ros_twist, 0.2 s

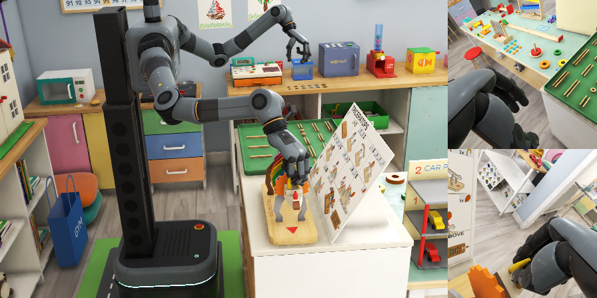R 499 -778 196, 4 -3 -100, 51 -86 4, 1, tips 16 36 124, 24 58 126, 6 49 122, -14 43 57. L 633 274 255, -22 -24 -95, -92 36 12, 42, tips 17 -17 124, 26 -76 125, 6 -76 124, -13 -40 66. Base. Camera 344 -1961 814, -2 92 -40, 100 0 -6

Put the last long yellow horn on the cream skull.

right_twist: {linear: {x: 0.001, y: 0.000, z: -0.016}, angular: {x: 0.00, y: 0.00, z: 0.00}}
right_gripper: {position: 0.000}
right_thumb: {thumb_x: 0.000, thumb_y: 0.000, thumb_z: 0.000}
right_index: {index_x: 0.000, index_y: 0.000, index_z: 0.000}
right_middle: {middle_x: 0.000, middle_y: 0.000, middle_z: 0.000}
right_ring: {ring_x: 0.000, ring_y: 0.000, ring_z: 0.000}
left_twist: {linear: {x: 0.000, y: 0.000, z: 0.000}, angular: {x: 0.00, y: 0.00, z: 0.00}}
left_gripper: {position: 0.042}
left_thumb: {thumb_x: 0.000, thumb_y: 0.000, thumb_z: 0.000}
left_index: {index_x: 0.000, index_y: 0.000, index_z: 0.000}
left_middle: {middle_x: 0.000, middle_y: 0.000, middle_z: 0.000}
left_ring: {ring_x: 0.000, ring_y: 0.000, ring_z: 0.000}
cmd_vel: {linear: {x: 0.000, y: 0.000}, angular: {z: 0.00}}
